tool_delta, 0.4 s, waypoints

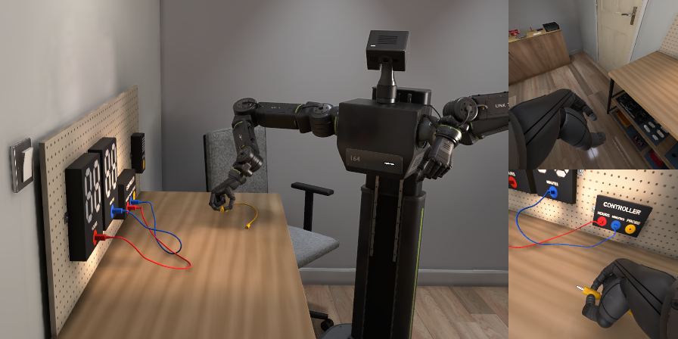R -90 593 1792, 6 88 -47, -100 8 2, 2, tips 15 28 90, 16 46 91, 5 38 53, -8 35 47, -18 35 43. L 440 373 1472, -47 84 29, 12 -26 96, 13, tips 12 -21 104, 13 -57 105, 6 -36 62, -8 -34 55, -18 -32 50. Base. Camera 654, 1 24 97, 100 -3 0

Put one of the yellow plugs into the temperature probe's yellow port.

R468529438505509554498t502512493i503488493m500500500r500500500l500500500 L500500500500500500501t500500501i500500500r500499500l500500499 B500500500
